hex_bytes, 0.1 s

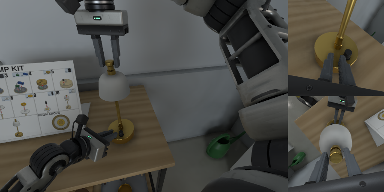R -97 126 333, -1 100 0, -99 -1 14, 32. L -124 397 293, 47 51 72, 84 1 -55, 12. Base. Head -34 36. Camera 1245, 0 59 81, 100 0 0

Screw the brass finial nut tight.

8008008007FF801575B52800800800800800800E32800800800800800
